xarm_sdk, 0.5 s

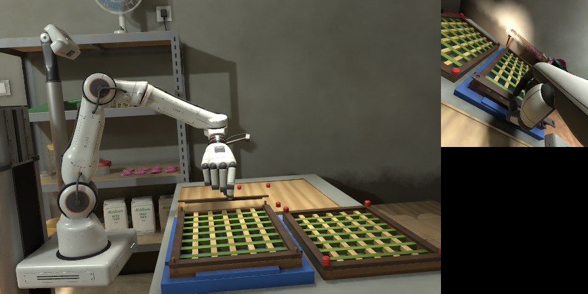R 548 13 843, 2 -18 -98, 11 -98 18, 4, tips 25 48 155, 25 83 157, 9 64 89, -15 60 79, -31 60 72. Base. Camera 593 -1077 1171, -6 99 -14, 100 5 -6
arm.set_servo_cartesian([547.7, 13.4, 843.0, 169.5, -0.1, 6.2])
arm.set_gripper_position(27)
arm.move_thumb(24.6, 48.0, 154.6)
arm.move_index(25.5, 83.3, 157.0)
arm.move_middle(9.2, 64.0, 89.0)
arm.move_ring(-14.5, 60.4, 79.5)
arm.move_little(-31.5, 59.7, 72.3)
base.move(0.0, 0.0, 0.0)

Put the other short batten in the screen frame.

arm.set_servo_cartesian([547.2, 11.5, 829.8, 166.9, -0.5, 6.2])
arm.set_gripper_position(0)
arm.move_thumb(25.7, 55.9, 151.3)
arm.move_index(26.7, 76.4, 154.0)
arm.move_middle(9.2, 64.0, 88.9)
arm.move_ring(-14.8, 60.8, 79.0)
arm.move_little(-30.9, 59.7, 72.3)
